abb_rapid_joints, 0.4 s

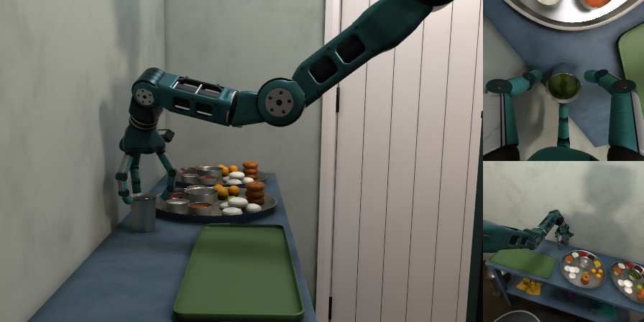R joints 6 44 59 -31 -77 -130, 641 -115 83, 0 0 -100, -55 83 0, 78, tips 0 -48 152, 40 23 153, -40 23 152. Torso joints 656. Base. Camera 343 953 323, 8 -99 -15, -100 -8 1
MoveAbsJ [6.1,44.1,58.7,-30.5,-76.8,-129.6], vmax, fine, tool0;
g_MoveTo 77.5;
Set_thumb [0.0,-48.0,152.2];
Set_index [40.5,23.4,152.6];
Set_middle [-40.3,23.2,152.2];
Set_torso [656.1];
Set_base [0.0,0.0,0.0];

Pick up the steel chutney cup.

MoveAbsJ [6.0,44.0,54.4,-31.2,-73.0,-127.1], vmax, fine, tool0;
g_MoveTo 63.3;
Set_thumb [0.0,-40.2,151.3];
Set_index [32.0,19.0,151.4];
Set_middle [-31.7,18.8,151.1];
Set_base [-0.2,0.0,0.0];
